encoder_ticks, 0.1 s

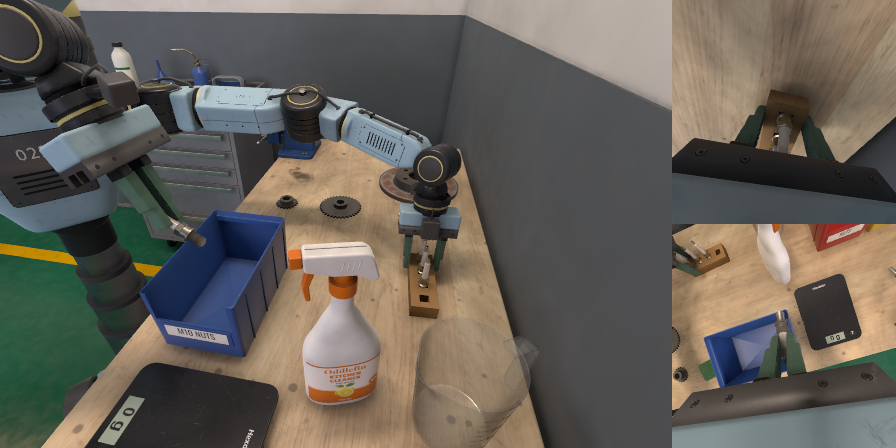R joints 134 -8 -115 74 -53 58 32, 463 150 261, 33 26 -91, 63 -78 0, 9. L joints 94 53 -113 38 116 -76 -62, 532 573 26, 12 -12 -99, 67 74 -1, 49. Torso joints 274. Camera 866 133 489, -68 46 -57, 56 83 0
3567,1960,742,2885,1450,2708,2416,9,3115,2654,764,2476,3367,1188,1345,49,274

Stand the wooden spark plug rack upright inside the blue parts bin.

3568,1961,742,2887,1450,2707,2416,0,3129,2658,765,2484,3360,1178,1351,40,274
